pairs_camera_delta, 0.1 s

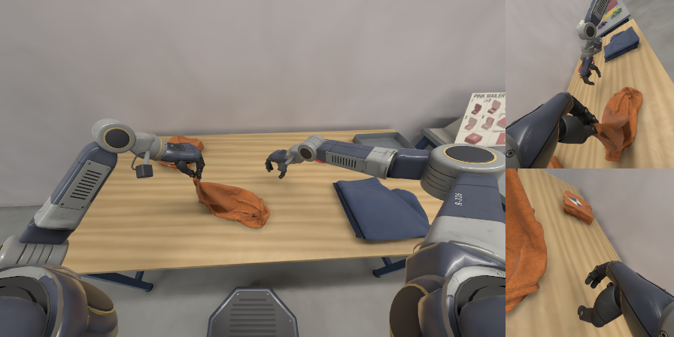R 99 17 731, 0 66 75, -67 -55 49, 42, tips 15 18 124, 24 75 125, 6 75 125, -10 40 66, -21 39 59. L -182 19 547, 6 63 78, -86 43 -28, 0, tips 15 -41 125, 24 -49 125, 6 -47 126, -10 -43 56, -22 -42 51. Base. Head 0 49. Camera 1504, 0 -66 -75

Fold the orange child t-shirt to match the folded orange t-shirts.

R: position x=-16 y=-2 z=+2 rotation rx=+0.0 ry=-1.6 rz=-1.9 grip=-1 thumb thumb_x=+0 thumb_y=+0 thumb_z=+0 middle middle_x=+0 middle_y=+1 middle_z=+0 ring ring_x=+0 ring_y=+0 ring_z=+0 little little_x=+0 little_y=+0 little_z=+0 | L: position x=-13 y=+28 z=+1 rotation rx=-0.5 ry=-0.9 rz=-0.3 thumb thumb_x=+7 thumb_y=-42 thumb_z=-26 index index_x=-7 index_y=+21 index_z=-11 middle middle_x=-3 middle_y=+19 middle_z=-13 ring ring_x=+0 ring_y=+0 ring_z=+0 little little_x=+0 little_y=+0 little_z=+0 | base forward=+0 left=+0 turn_left=+0.0 | head pan=+0.2 tilt=+0.0
